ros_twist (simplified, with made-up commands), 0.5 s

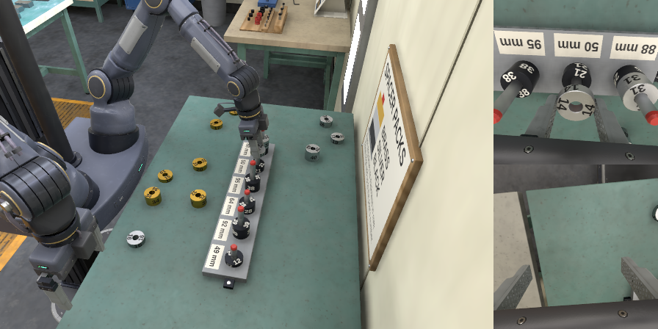R 311 -431 1063, 0 0 -100, 0 100 0, 110. L 549 112 950, 21 -1 -98, 5 100 0, 44. Base. Camera 670 -739 1666, -13 73 -67, 98 19 1

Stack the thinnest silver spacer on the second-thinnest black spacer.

right_twist: {linear: {x: 0.000, y: 0.000, z: 0.000}, angular: {x: 0.00, y: 0.00, z: 0.00}}
right_gripper: {position: 0.110}
left_twist: {linear: {x: 0.000, y: 0.000, z: -0.073}, angular: {x: 0.00, y: 0.00, z: 0.00}}
left_gripper: {position: 0.025}
cmd_vel: {linear: {x: 0.000, y: 0.000}, angular: {z: 0.000}}
